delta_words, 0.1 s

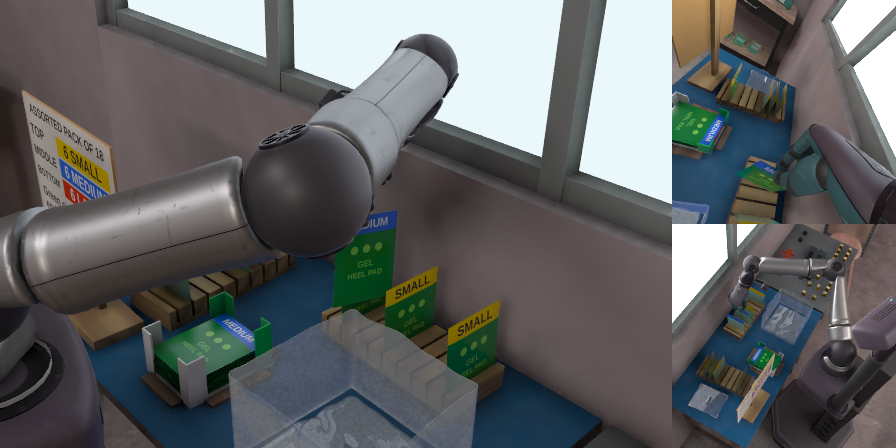R 33 498 950, -1 99 -14, -46 12 88, 0, tips 15 37 125, 17 51 125, 6 44 64, -10 42 58, -22 41 52. Base. Camera 707, 0 48 88, 100 -1 0

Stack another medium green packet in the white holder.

R left 20 away 1 tipnear 5 cw 12 tipleft 1t501509497i501498498m500500500r500499501l500500500 B500500500
